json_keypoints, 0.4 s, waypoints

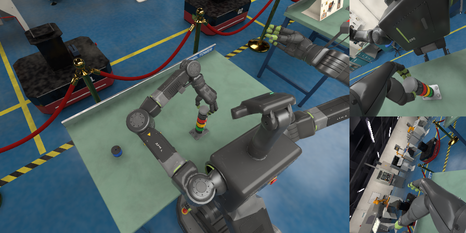R 293 -267 563, 80 59 7, 59 -76 -27, 96, tips 15 -12 123, 21 106 124, 4 106 125, -13 107 122, -28 104 102. L 323 -38 222, 0 0 -100, 91 42 0, 42, tips 16 -18 124, 24 -75 125, 6 -76 125, -10 -43 56, -22 -42 50. Base. Camera -59 383 970, 47 -31 -83, -54 -84 1
{"right": {"points": [196.2, -338.5, 554.3, 258.5, -223.1, 578.0, 326.6, -311.8, 547.2], "thumb": [14.9, -12.1, 123.1], "index": [21.1, 105.6, 124.2], "middle": [3.9, 106.3, 125.3], "ring": [-12.5, 106.7, 121.6], "little": [-28.1, 104.4, 102.2]}, "left": {"points": [322.8, -38.0, 342.3, 351.3, -25.1, 222.3, 294.8, -51.4, 222.3], "thumb": [15.6, -17.8, 124.4], "index": [23.7, -74.7, 125.4], "middle": [6.3, -75.5, 125.1], "ring": [-9.7, -42.6, 55.8], "little": [-21.8, -41.9, 50.5]}, "base": [0.0, 0.0, 0.000]}

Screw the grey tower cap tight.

{"right": {"points": [196.0, -339.2, 554.3, 258.4, -223.8, 577.9, 326.4, -312.6, 547.1], "thumb": [14.9, -12.0, 123.1]}, "left": {"points": [322.9, -39.2, 342.1, 351.5, -21.9, 222.1, 294.7, -56.8, 222.0], "thumb": [15.6, -15.3, 124.5], "index": [23.2, -77.3, 125.2], "middle": [6.3, -78.2, 125.2], "ring": [-10.6, -42.2, 56.0], "little": [-21.4, -41.9, 50.5]}, "base": [-0.3, 0.4, 0.000]}
